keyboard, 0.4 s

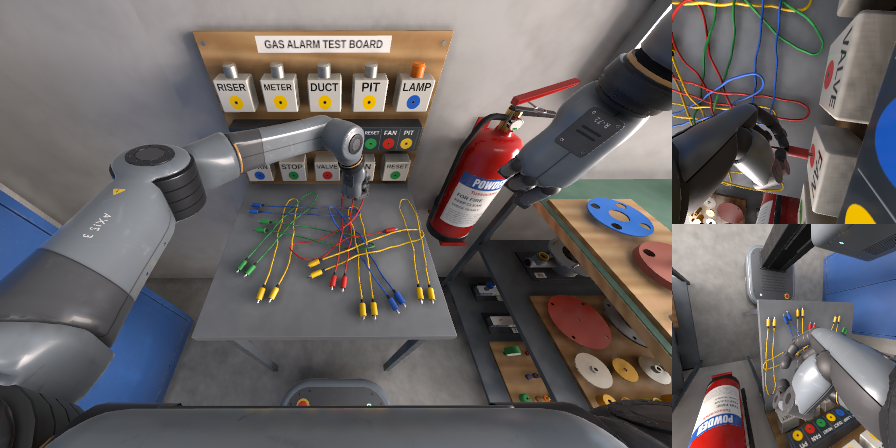R 297 216 280, 29 72 63, -63 64 -44, 6, tips 17 30 108, 25 62 109, 6 44 75, -13 40 67. L 89 451 541, 61 55 57, 34 -84 43, 0, tips 16 -42 107, 25 -56 110, 6 -45 63, -14 -43 56. Base. Head 0 50. Camera 1281, 0 76 65, 100 0 0

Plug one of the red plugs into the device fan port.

L> a1 r4 w3
